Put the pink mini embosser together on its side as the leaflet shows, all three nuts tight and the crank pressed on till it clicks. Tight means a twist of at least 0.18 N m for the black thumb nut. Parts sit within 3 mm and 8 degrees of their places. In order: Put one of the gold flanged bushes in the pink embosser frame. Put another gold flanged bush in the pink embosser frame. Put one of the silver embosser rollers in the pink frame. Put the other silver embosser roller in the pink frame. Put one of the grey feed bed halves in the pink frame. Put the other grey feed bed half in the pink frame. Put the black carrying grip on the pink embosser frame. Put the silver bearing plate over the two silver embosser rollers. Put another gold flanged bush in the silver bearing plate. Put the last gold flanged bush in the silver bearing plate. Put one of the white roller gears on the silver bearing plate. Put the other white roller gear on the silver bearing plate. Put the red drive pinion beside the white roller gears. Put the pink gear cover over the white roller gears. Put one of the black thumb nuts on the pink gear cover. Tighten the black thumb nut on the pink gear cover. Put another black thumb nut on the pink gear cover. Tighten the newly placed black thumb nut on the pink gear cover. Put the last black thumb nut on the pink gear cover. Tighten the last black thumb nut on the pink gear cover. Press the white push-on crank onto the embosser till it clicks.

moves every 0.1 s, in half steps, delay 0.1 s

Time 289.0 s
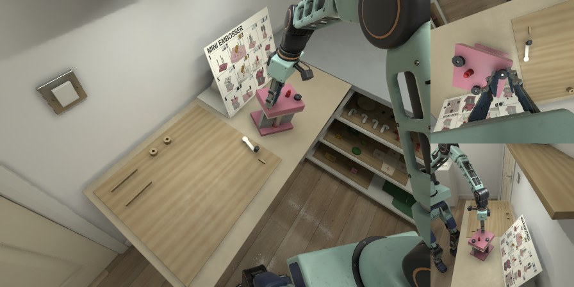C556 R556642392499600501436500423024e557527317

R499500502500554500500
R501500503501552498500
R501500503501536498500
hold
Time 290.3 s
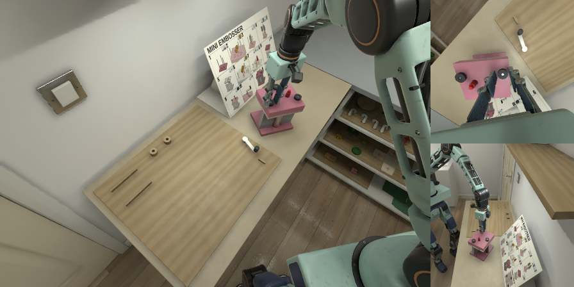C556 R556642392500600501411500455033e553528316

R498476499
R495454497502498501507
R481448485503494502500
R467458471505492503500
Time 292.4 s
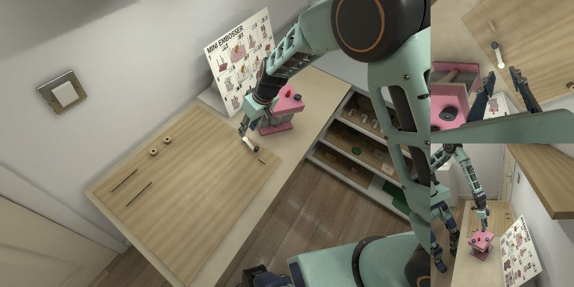C556 R536663375492599511419500441040e547527311

R502560501
R497558501
R500544500
R500528500
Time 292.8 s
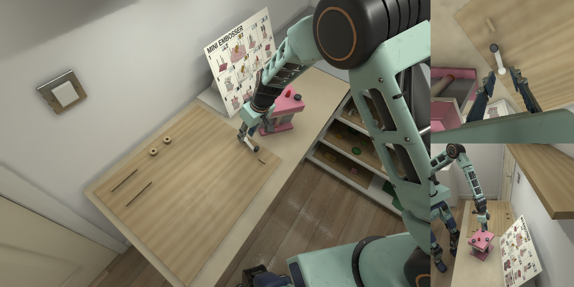C556 R537674375493599510419500442040e546535316

R500512500
hold
R500500500
R500500500500500500460
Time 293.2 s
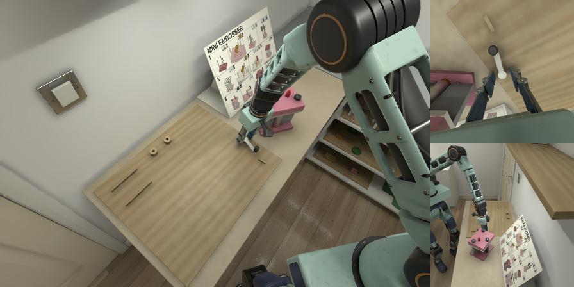C556 R537678375493599510419500442040e546537318

hold
hold
hold
hold
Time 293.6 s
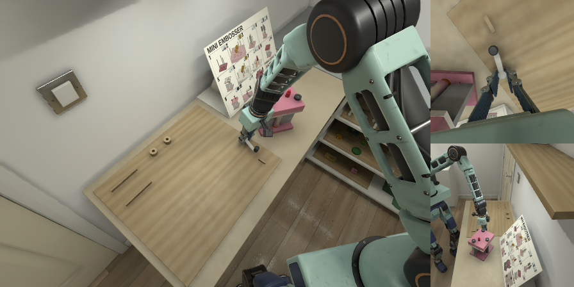C556 R537678375493599510419500442022e546537318

hold
hold
hold
R503472502500496500500
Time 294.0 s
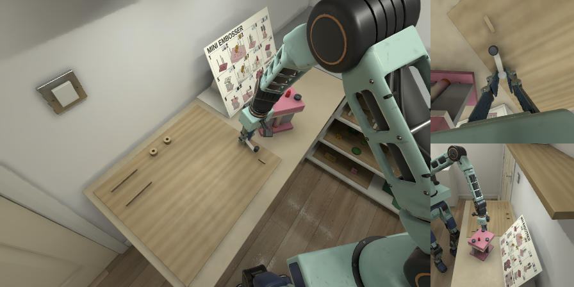C556 R537678375493599510419500442021e546537318

R506440506500492500500
R512414511499488497500
R518402512498484496500
R519392515498482496500
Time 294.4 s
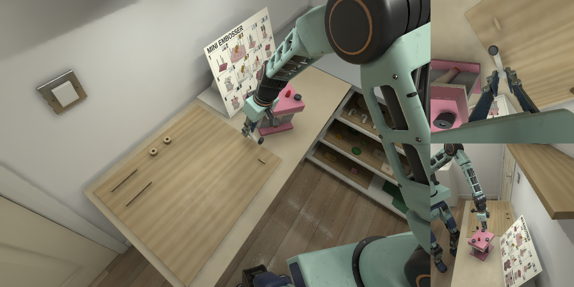C556 R538664377493599510423501436021e547530314

R521392516499480497500e532448466
R524396518498478496500
R531402526498472496500
R548420537497456493500
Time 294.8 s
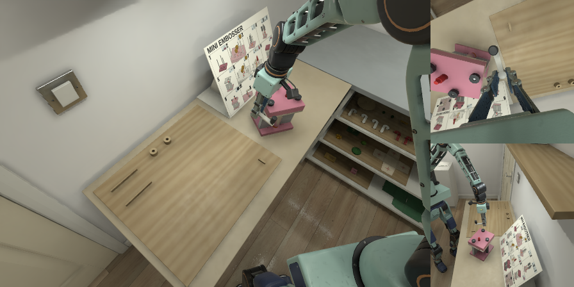C556 R543640381494599509434503424021e554519306

R563444547497440491500
R573464556496428492500
R577474561496424492500
R578480559496426495500
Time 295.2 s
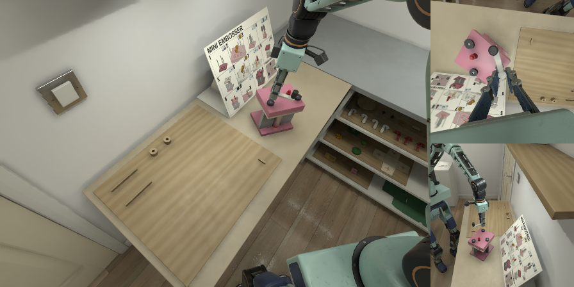C556 R557629391497600504476503403021e562518310

R572486555496432495500
R556506542496444495500
R539524531498458496500
R522530517498478499500
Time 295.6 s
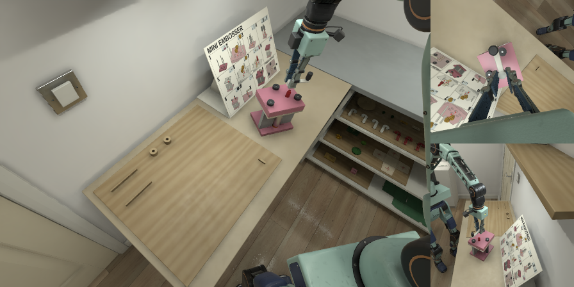C556 R571628402500600500523500403021e571524320

R510524507500492500500
R502516501
R500508500
hold
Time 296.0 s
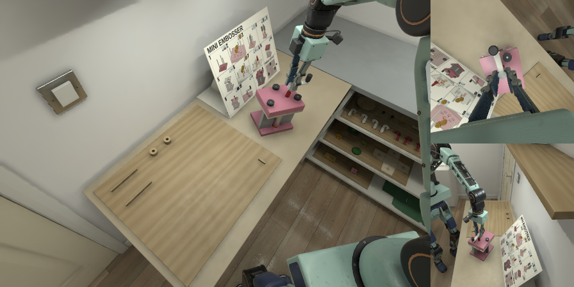C556 R573633404500600500529500404021e573528324

hold
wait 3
R500508500
R503514499
R504514501
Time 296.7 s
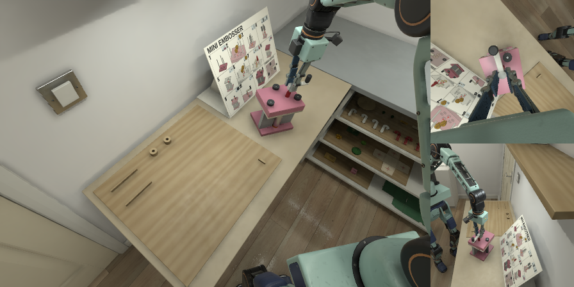C556 R573634404500600500529500404021e573528324

R504510501
R503508499
R500506500
hold
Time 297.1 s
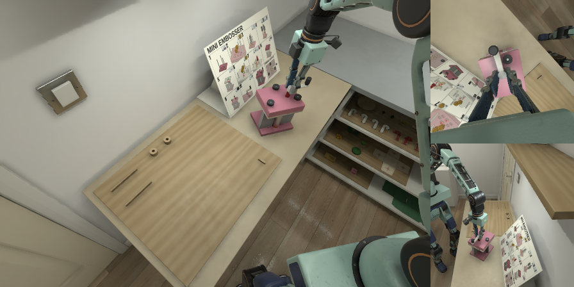C556 R574636404500600500529500404021e573529325

hold
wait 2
R500508500
R501516498
R501522498
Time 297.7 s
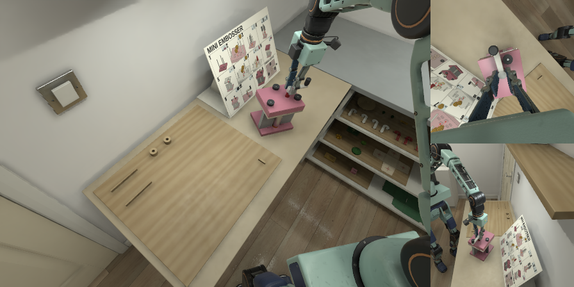C556 R574637404500600500529500404021e573529325

R500520500
R500528500
R500534500
hold
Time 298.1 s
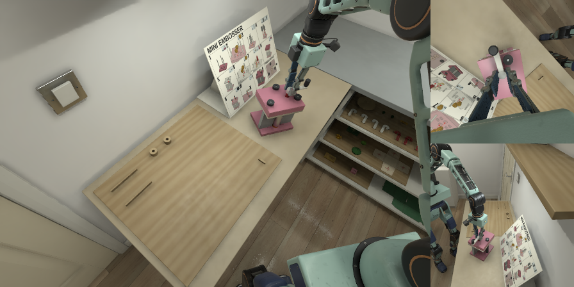C556 R574638404500600501529500404021e573530326

hold
R499518497
R499504497
R501494498
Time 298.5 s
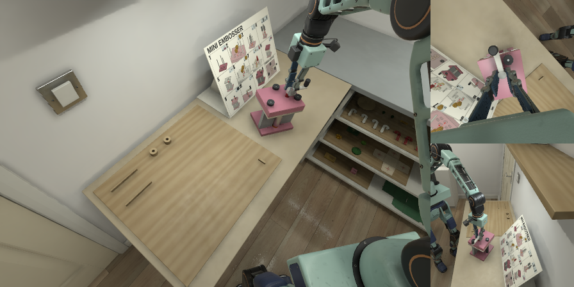C556 R574638404501600501529501404021e573530325

R501484498
hold
R498492499
hold
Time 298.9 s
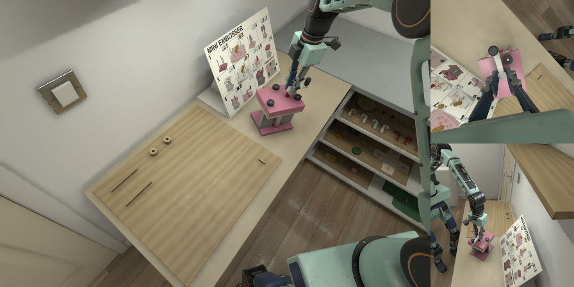C556 R574637404500600500529500404021e573529325

hold
R500498500
R500502500
R500506500
R498510499
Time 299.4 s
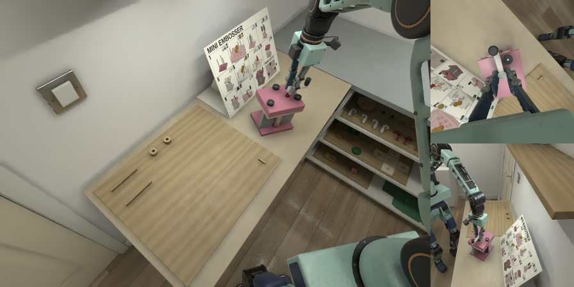C556 R574637404500600500529500404021e573529325

hold
hold
hold
hold
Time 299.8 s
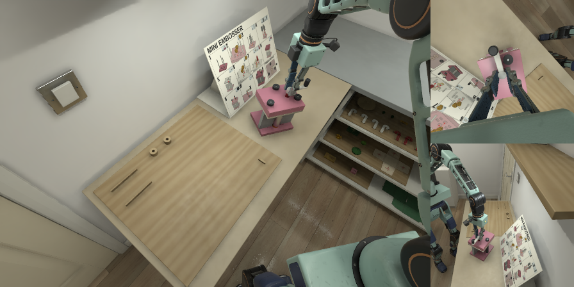C556 R574638404501600500529500404021e573530325

hold
hold
R499502497
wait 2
R498502499500500500515
hold
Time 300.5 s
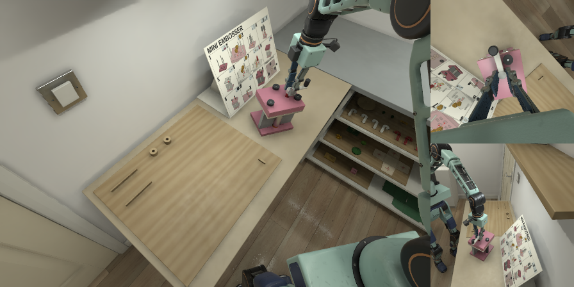C556 R574638404501600501529500404021e573530325

hold
hold
hold
hold
hold
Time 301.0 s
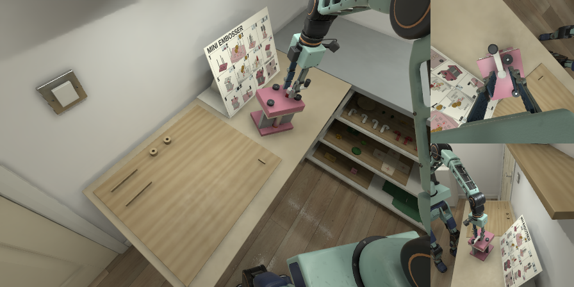C556 R574638404501600500529500404036e573530325

hold
R502498501
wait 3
R502474501
R503446502500500500524
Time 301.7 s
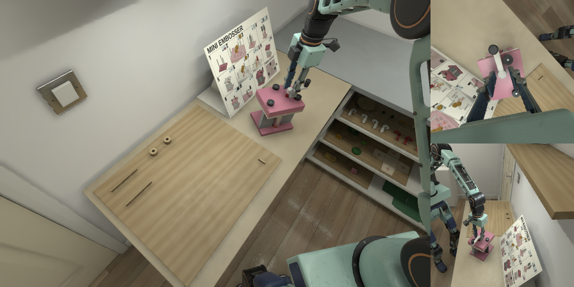C556 R574638404501600500529500404036e573530325

R512422508
R519414515
R519416518
R517430514
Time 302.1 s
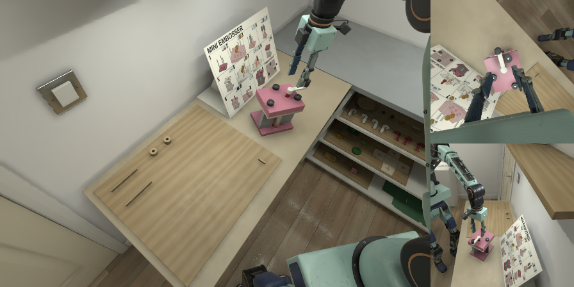C556 R576623406501600501529501404060e575525322

R511452509
R508470506
R505486503
hold
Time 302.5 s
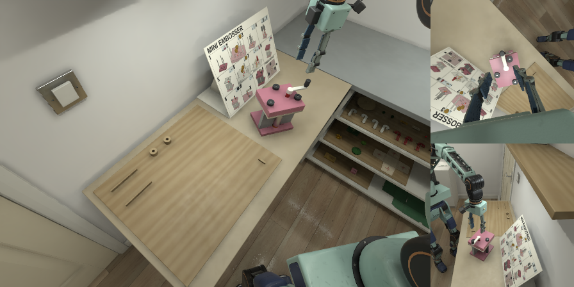C556 R579611408501600500529500404060e577524322

hold
hold
hold
hold
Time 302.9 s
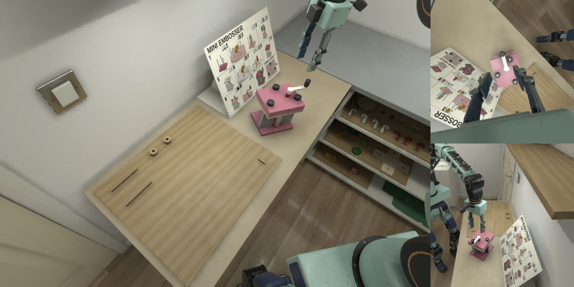C556 R579610408501600500529500404060e577525322

hold
hold
hold
hold
